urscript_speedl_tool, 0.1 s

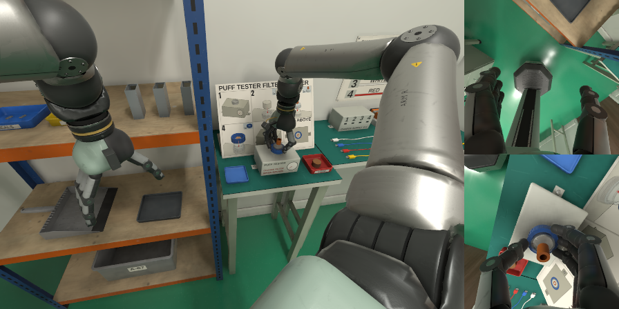R 176 467 624, -1 100 1, -64 -1 77, 46, tips 0 -30 145, 23 23 146, 0 33 147, -23 24 146. L -224 331 283, 0 100 0, 74 0 68, 126, tips 0 76 145, 23 -74 147, 0 -74 147, -23 -74 147. Base. Camera 568, 0 63 77, 100 0 0

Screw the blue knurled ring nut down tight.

speedl(in_tool([-0.002, 0.003, -0.004, 0.00, 0.01, 0.05]), a=5) # right
rq_move(186) # right
set_thumb([0.000, -0.210, 0.079]) # right
set_index([0.000, 0.071, 0.024]) # right
set_middle([0.000, 0.169, 0.042]) # right
set_ring([0.000, 0.088, 0.028]) # right
speedl(in_tool([0.000, 0.000, 0.000, 0.00, 0.00, 0.00]), a=5) # left
rq_move(0) # left
set_thumb([0.000, 0.000, 0.000]) # left
set_index([0.000, 0.000, 0.000]) # left
set_middle([0.000, 0.000, 0.000]) # left
set_ring([0.000, 0.000, 0.000]) # left
set_base([0.000, 0.000, 0.00])
